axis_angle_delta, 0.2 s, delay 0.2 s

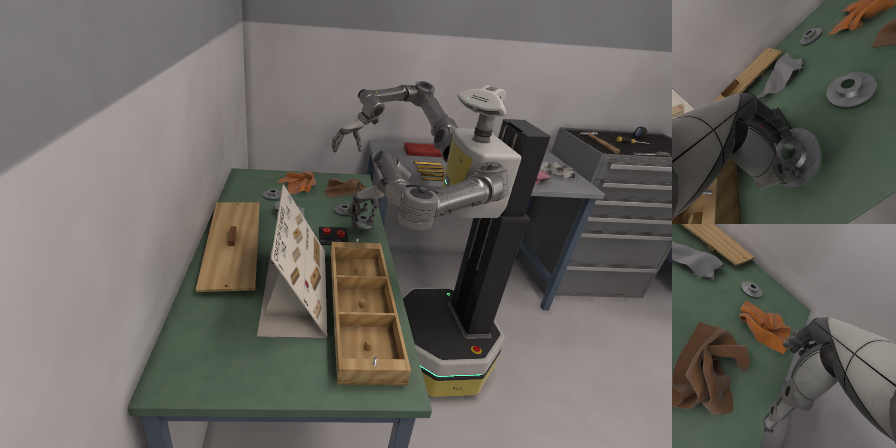R 501 -407 160, 0 0 -100, 100 0 0, 104, tips 9 -10 133, 25 112 135, 7 113 135, -11 113 131. L 496 79 67, 1 0 -100, -98 18 -1, 40, tips 13 -19 134, 26 -75 136, 7 -75 135, -11 -47 60. Base. Camera 796 1478 866, -12 -85 -51, -99 10 7

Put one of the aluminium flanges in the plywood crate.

right position: 0.0 0.0 0.0
left position: 0.1 0.0 0.6; rotation: 0.29 0.95 0.15 0.1; gripper: 2.5; thumb: 0.1 -2.7 -0.6; index: -0.2 1.4 -0.3; middle: -0.1 1.3 -0.5; ring: 0.0 0.1 0.0
base: 0.0 0.0 0.0
